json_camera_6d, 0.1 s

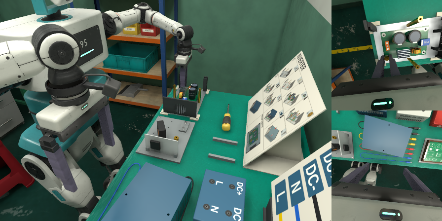R -165 112 498, 3 82 57, -37 54 -76, 128. L 90 -130 1133, 2 82 57, -32 54 -78, 17. Base. Camera 579, -3 -82 -57
{"right": {"position": [-0.165, 0.112, 0.498], "rotation": [0.927, 0.194, -0.321, -0.374, 0.537, -0.756], "gripper": 0.128}, "left": {"position": [0.090, -0.130, 1.133], "rotation": [0.949, 0.162, -0.272, -0.316, 0.545, -0.777], "gripper": 0.017}, "base": [0.000, 0.000, 0.000]}

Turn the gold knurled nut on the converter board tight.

{"right": {"position": [-0.165, 0.113, 0.498], "rotation": [0.927, 0.194, -0.321, -0.374, 0.537, -0.756], "gripper": 0.128}, "left": {"position": [0.091, -0.130, 1.132], "rotation": [0.903, 0.228, -0.364, -0.429, 0.521, -0.738], "gripper": 0.009}, "base": [0.000, 0.000, 0.000]}
